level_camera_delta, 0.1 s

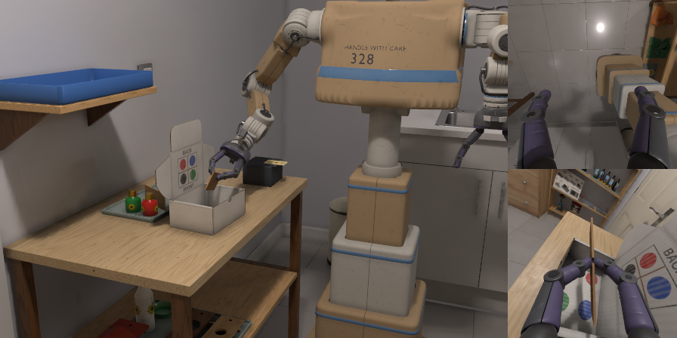R -104 435 1477, -44 40 -80, -87 -42 27, 0, tips 0 -7 145, 0 7 146. L 588 357 1300, 0 100 0, -93 0 37, 126, tips 0 75 146, 0 -74 147. Base. Camera 574, 0 27 96, 100 0 0

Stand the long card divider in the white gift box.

R492501497506509486500t500515492i500476486 B500500500
